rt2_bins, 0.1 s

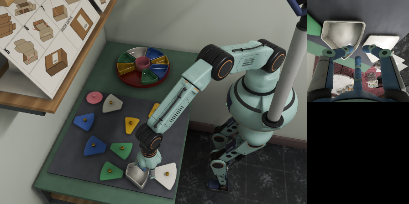R 401 504 71, 1 1 -100, -100 1 -1, 26, tips 0 -21 146, 18 11 147, -18 11 146. Base. Camera 266 1047 1177, 14 -63 -77, -98 -21 0

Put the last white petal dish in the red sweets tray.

0 129 129 122 128 128 128 208 128 128 128 128 128 128 128 128 128 128 128 128
